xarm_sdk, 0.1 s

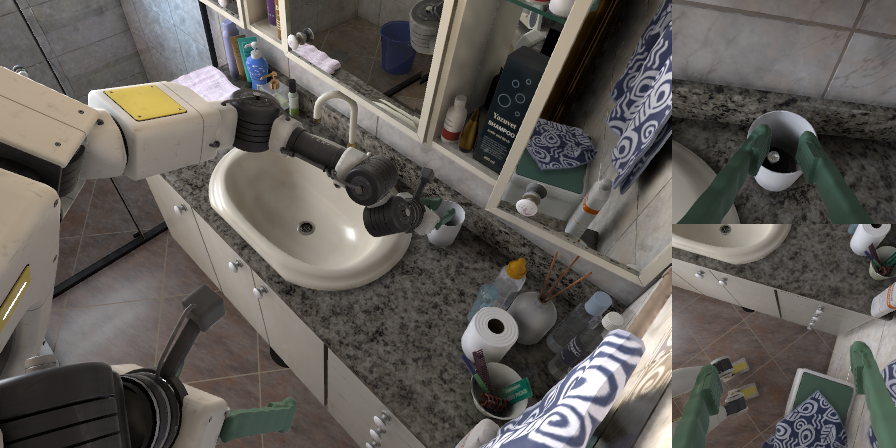R 427 -10 1272, 14 41 -90, 97 -25 4, 124. L 752 566 944, 57 61 -55, 73 -69 0, 26. Camera 553 -154 1770, -5 62 -79, 99 10 2
right.set_servo_cartesian([427.2, -9.8, 1272.1, 177.5, -25.7, 76.7])
right.set_gripper_position(850)
left.set_servo_cartesian([752.1, 565.9, 944.2, 180.0, -56.6, 46.7])
left.set_gripper_position(180)

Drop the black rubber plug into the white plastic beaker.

left.set_servo_cartesian([731.5, 541.9, 963.0, 180.4, -55.6, 46.6])
left.set_gripper_position(443)
